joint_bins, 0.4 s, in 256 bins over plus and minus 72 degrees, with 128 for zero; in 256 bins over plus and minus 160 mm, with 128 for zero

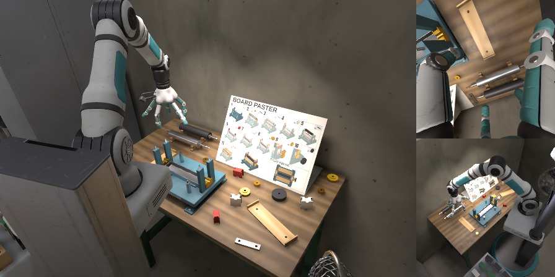R joints -15 40 92 0 51 22, 619 150 195, -4 -1 -100, 99 -13 -4, 130, tips 0 -73 147, 111 -36 131, 43 59 147, -43 59 147, -112 -36 129. Torso joints 774. Base. Camera -377 -472 841, 76 34 -56, 35 -93 -9

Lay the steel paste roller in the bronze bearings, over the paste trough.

133 151 103 127 128 136 164 128 135 128 128 128 128 122 119 128 134 119 128 128 128 128 128 128 128 128
